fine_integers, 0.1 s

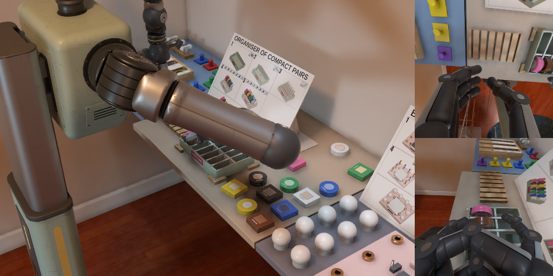R 411 68 83, 6 83 -56, 99 3 14, 59, tips 0 -36 139, 23 -43 47, 0 41 147, -23 -44 44. L 405 292 166, 0 0 -100, 1 -100 0, 10, tips 0 15 145, 23 -13 147, 0 -13 147, -23 -13 146. Base. Camera -323 -1212 1020, 43 72 -55, 85 -53 -3
41082,6819,8288,-15787,-17447,-9849,5903,0,-3572,13920,2303,-4317,4721,0,4101,14699,-2303,-4428,4427,40484,29194,16643,31409,105,11,987,0,1456,14478,2303,-1306,14674,0,-1300,14687,-2303,-1260,14641,0,0,0

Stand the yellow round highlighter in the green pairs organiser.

40930,5128,9279,-14327,-19291,-10137,5967,0,-3608,13923,2303,-4216,4497,0,4068,14703,-2303,-4305,4201,40492,29199,16645,31410,105,10,975,0,1382,14450,2303,-1298,14678,0,-1291,14692,-2303,-1234,14632,-4,-21,-3
